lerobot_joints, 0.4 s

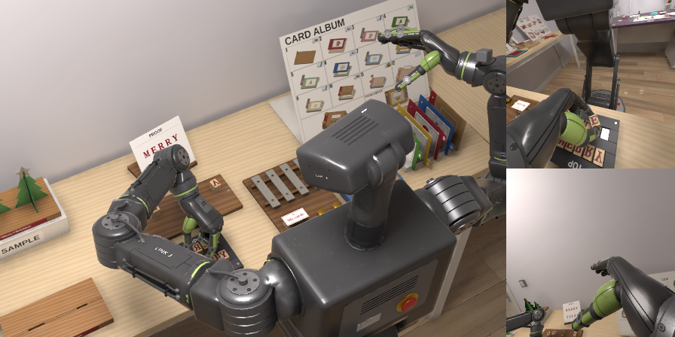R joints 16 52 48 128 97 -76 54, 360 -312 1270, 38 84 -39, 89 -22 40, 96, tips 15 -12 123, 21 106 124, 4 106 125, -13 107 122, -28 104 102. L joints 76 25 -95 74 118 -101 -85, 380 145 873, -27 35 -90, 80 60 -1, 10, tips 15 -29 124, 15 -64 125, 7 -45 63, -10 -43 56, -22 -42 51. Torso joints 430. Base. Camera -596 601 2373, 57 -35 -75, -50 -86 2
{"right_j1.pos": 16.0, "right_j2.pos": 52.1, "right_j3.pos": 47.6, "right_j4.pos": 128.1, "right_j5.pos": 97.0, "right_j6.pos": -76.4, "right_j7.pos": 53.6, "right_grip.pos": 100, "right_thumb_x.pos": 14.9, "right_thumb_y.pos": -12.0, "right_thumb_z.pos": 123.1, "right_index_x.pos": 21.1, "right_index_y.pos": 105.6, "right_index_z.pos": 124.2, "right_middle_x.pos": 3.9, "right_middle_y.pos": 106.3, "right_middle_z.pos": 125.3, "right_ring_x.pos": -12.5, "right_ring_y.pos": 106.7, "right_ring_z.pos": 121.6, "right_little_x.pos": -28.2, "right_little_y.pos": 104.4, "right_little_z.pos": 102.2, "left_j1.pos": 76.1, "left_j2.pos": 25.4, "left_j3.pos": -95.1, "left_j4.pos": 74.1, "left_j5.pos": 117.8, "left_j6.pos": -101.0, "left_j7.pos": -84.7, "left_grip.pos": 11, "left_thumb_x.pos": 15.3, "left_thumb_y.pos": -29.2, "left_thumb_z.pos": 123.9, "left_index_x.pos": 15.1, "left_index_y.pos": -64.2, "left_index_z.pos": 125.1, "left_middle_x.pos": 7.0, "left_middle_y.pos": -44.8, "left_middle_z.pos": 62.6, "left_ring_x.pos": -10.0, "left_ring_y.pos": -43.1, "left_ring_z.pos": 55.7, "left_little_x.pos": -21.7, "left_little_y.pos": -41.7, "left_little_z.pos": 51.0, "t1.pos": 430.3, "forward.pos": 0.0, "left.pos": 0.0, "turn_left.pos": 0.0}

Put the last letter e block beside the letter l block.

{"right_j1.pos": 16.0, "right_j2.pos": 52.2, "right_j3.pos": 47.6, "right_j4.pos": 128.2, "right_j5.pos": 97.0, "right_j6.pos": -76.4, "right_j7.pos": 53.7, "right_grip.pos": 100, "right_thumb_x.pos": 14.9, "right_thumb_y.pos": -12.0, "right_thumb_z.pos": 123.1, "right_index_x.pos": 21.1, "right_index_y.pos": 105.6, "right_index_z.pos": 124.3, "right_middle_x.pos": 3.9, "right_middle_y.pos": 106.3, "right_middle_z.pos": 125.3, "right_ring_x.pos": -12.6, "right_ring_y.pos": 106.7, "right_ring_z.pos": 121.6, "right_little_x.pos": -28.2, "right_little_y.pos": 104.3, "right_little_z.pos": 102.2, "left_j1.pos": 82.2, "left_j2.pos": 17.0, "left_j3.pos": -106.6, "left_j4.pos": 76.0, "left_j5.pos": 114.7, "left_j6.pos": -105.1, "left_j7.pos": -102.3, "left_grip.pos": 0, "left_thumb_x.pos": 16.2, "left_thumb_y.pos": -40.7, "left_thumb_z.pos": 120.9, "left_index_x.pos": 16.6, "left_index_y.pos": -53.4, "left_index_z.pos": 122.2, "left_middle_x.pos": 6.9, "left_middle_y.pos": -44.8, "left_middle_z.pos": 62.5, "left_ring_x.pos": -10.1, "left_ring_y.pos": -43.4, "left_ring_z.pos": 55.5, "left_little_x.pos": -21.1, "left_little_y.pos": -41.2, "left_little_z.pos": 51.3, "t1.pos": 430.2, "forward.pos": -0.1, "left.pos": 0.1, "turn_left.pos": 0.0}
